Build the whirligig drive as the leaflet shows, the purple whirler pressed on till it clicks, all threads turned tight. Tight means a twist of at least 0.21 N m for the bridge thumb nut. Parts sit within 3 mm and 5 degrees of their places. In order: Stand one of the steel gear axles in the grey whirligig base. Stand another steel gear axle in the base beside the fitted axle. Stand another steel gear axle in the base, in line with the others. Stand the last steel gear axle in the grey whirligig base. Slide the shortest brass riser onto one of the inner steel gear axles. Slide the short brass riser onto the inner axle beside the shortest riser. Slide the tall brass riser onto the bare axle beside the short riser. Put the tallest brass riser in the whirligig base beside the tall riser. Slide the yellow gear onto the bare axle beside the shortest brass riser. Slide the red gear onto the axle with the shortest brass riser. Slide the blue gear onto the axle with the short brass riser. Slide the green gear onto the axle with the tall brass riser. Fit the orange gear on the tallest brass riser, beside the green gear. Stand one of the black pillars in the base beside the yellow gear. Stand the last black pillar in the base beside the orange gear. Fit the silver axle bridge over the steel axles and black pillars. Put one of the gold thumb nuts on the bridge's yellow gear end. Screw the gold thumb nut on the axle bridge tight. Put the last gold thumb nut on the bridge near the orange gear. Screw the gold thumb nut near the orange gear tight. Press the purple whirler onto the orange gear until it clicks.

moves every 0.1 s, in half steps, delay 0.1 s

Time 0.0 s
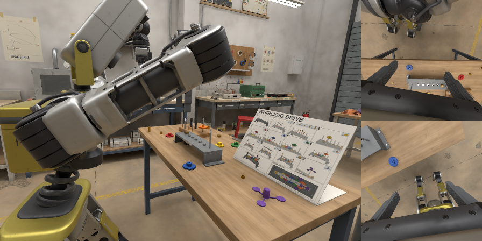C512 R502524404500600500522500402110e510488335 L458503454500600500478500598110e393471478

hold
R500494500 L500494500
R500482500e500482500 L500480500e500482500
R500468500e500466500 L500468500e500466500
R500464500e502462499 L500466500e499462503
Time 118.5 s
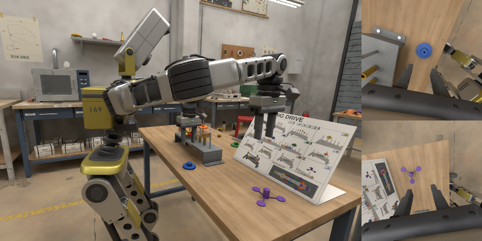C512 R564542383500600500411500454043e505500348 L511573454500600500412500453042e505488521

R501500502 L499500503 B500500475
B500500488
R501500504
hold
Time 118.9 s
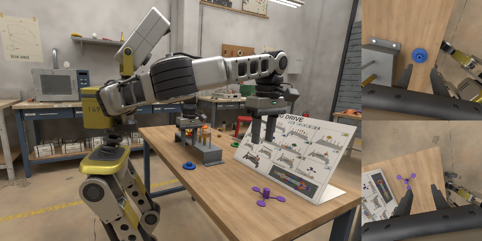C512 R560542375500600500409500460043e496500343 L511573449500600500409500459042e510488515

hold
hold
L500512500
L501526502
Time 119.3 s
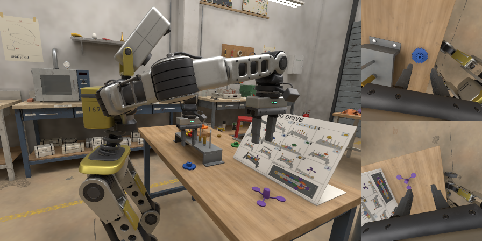C512 R560542376500600500409500460043e497500343 L511573449500600500409500459042e510488515

L500544500
L500556500
L500550500
L500534500
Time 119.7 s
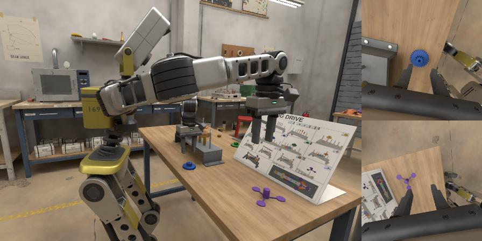C512 R560542376500600500409500460043e497500343 L511583449500600500409500459042e512493513

L500516500
L500504500
hold
hold
L505510502
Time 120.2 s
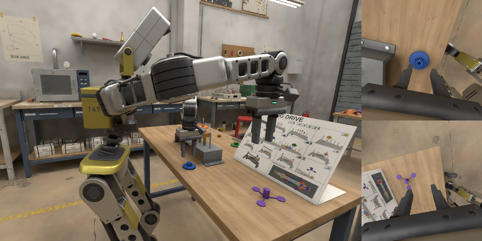C512 R560542376500600500409500459043e497500343 L511586449500600500409500459042e513495512

L510522503
L509534501
L506540500
L503534501
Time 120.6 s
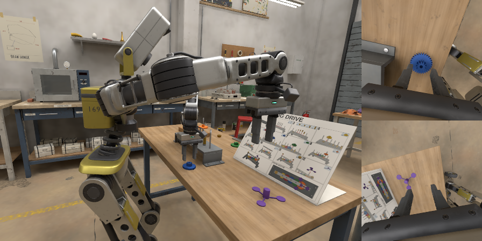C512 R560542376500600500409500460043e497500343 L512591450500600500409500459042e514498511

L503524501
L500516500
L500512500
L500508500
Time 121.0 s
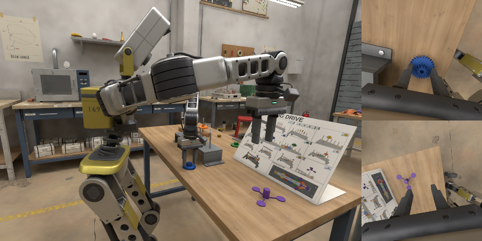C512 R560542376500600500409500460043e497500343 L513597450500600500409500459042e515502510

hold
hold
L500500500500500500460
L500500500500500500460
